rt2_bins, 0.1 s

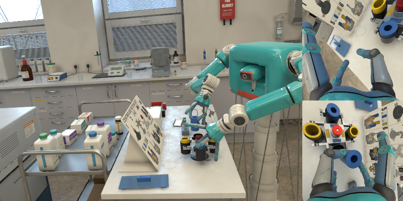R 466 17 176, 58 19 -79, 33 -94 1, 36, tips 0 -24 122, 76 0 122, 0 25 122, -76 0 121. L 580 267 161, 54 -54 -65, -70 -71 0, 30, tips 0 22 123, 96 0 108, 0 -22 123, -96 0 109. Base. Camera 1091 1239 679, -30 -91 -28, -94 33 -8

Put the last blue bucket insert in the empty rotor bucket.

0 128 133 126 127 129 130 213 128 128 128 128 128 128 128 128 128 128 128 128 128 128 128 128 128 128 193 128 128 128 128 128 128 128 128 128 128 128 128 128 128 128
